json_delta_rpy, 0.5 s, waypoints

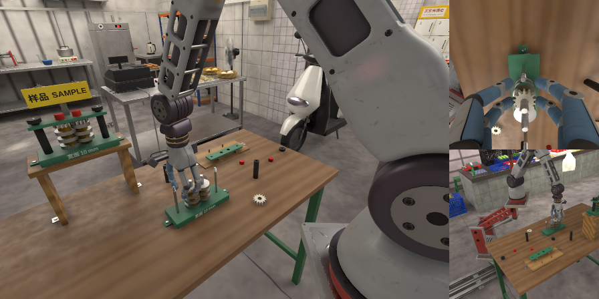R 650 -288 100, -1 -1 -100, 67 -74 0, 34, tips 19 -25 147, 18 26 147, -18 26 147, -18 -26 147. Base. Camera 501 223 516, 5 -87 -49, -100 -5 -2

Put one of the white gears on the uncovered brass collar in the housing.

{"arm": {"position": {"x": 0.5, "y": 0.5, "z": -0.2}, "rotation": {"roll": 0.1, "pitch": 0.0, "yaw": 0.0}, "grip": 0.50, "thumb": {"thumb_x": 0.0, "thumb_y": -15.4, "thumb_z": 0.1}, "index": {"index_x": 0.0, "index_y": 14.4, "index_z": 0.1}, "middle": {"middle_x": 0.0, "middle_y": 3.5, "middle_z": -1.9}, "ring": {"ring_x": 0.0, "ring_y": -3.6, "ring_z": -2.5}}}
